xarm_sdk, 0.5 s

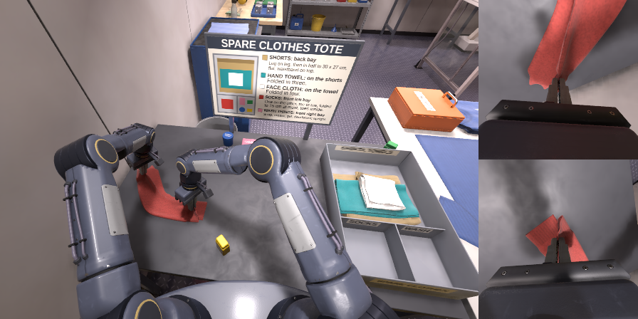R 450 182 56, -16 11 -98, -79 58 20, 3. L 618 418 59, -1 31 -95, -79 58 20, 2. Base. Head 0 49. Camera 53 2 785, 66 0 -75, 0 -100 0
right.set_servo_cartesian([450.2, 182.3, 56.3, 168.5, -0.3, -126.5])
right.set_gripper_position(24)
left.set_servo_cartesian([618.2, 418.4, 58.8, 168.3, 13.7, -129.0])
left.set_gripper_position(17)
base.move(0.0, 0.0, 0.0)
head.move(0.0, 48.7)

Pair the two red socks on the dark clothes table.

right.set_servo_cartesian([467.6, 169.9, 38.9, 166.3, -0.2, -126.5])
right.set_gripper_position(0)
left.set_servo_cartesian([634.9, 406.3, 40.3, 166.0, 13.6, -129.5])
left.set_gripper_position(0)
head.move(0.1, 48.6)
